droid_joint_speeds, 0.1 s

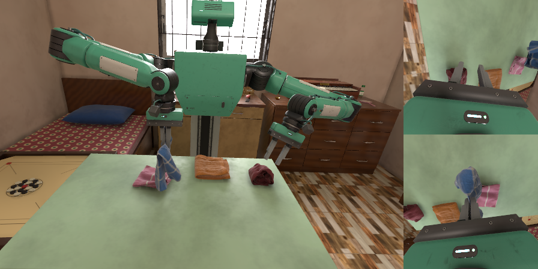R joints 112 39 -111 116 -78 77 -108, 502 -149 989, 0 0 -100, 0 -100 0, 3. L joints 53 65 -54 128 82 -75 52, 482 227 935, 19 -39 -90, -12 -92 37, 35. Torso joints 604. Base. Camera 1165 -44 1320, -92 2 -40, 0 100 4

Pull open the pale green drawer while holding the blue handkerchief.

[0.00, 0.00, 0.00, 0.00, 0.00, 0.00, 0.00, 0.95, 0.00, 0.00, 0.00, 0.00, 0.00, 0.00, 0.00, 0.68, 0.000, 0.000, 0.000, 0.00]
